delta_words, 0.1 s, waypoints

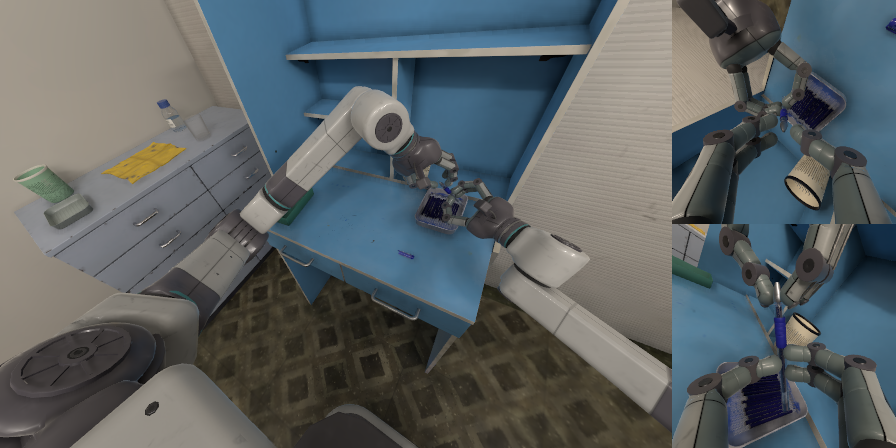R 227 415 437, -39 10 91, 70 -61 37, 1, tips 0 -11 129, 12 8 130, -12 8 130. L 186 360 427, 60 78 19, -80 58 15, 13, tips 0 15 145, 12 -15 147, -12 -14 147. Camera 536, -11 74 67, 99 15 0

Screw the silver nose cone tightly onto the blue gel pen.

R right 0 close 1t500515490i500487491m500486491 L right 0 tipaway 0 close 9t500495500i500505500m500505500
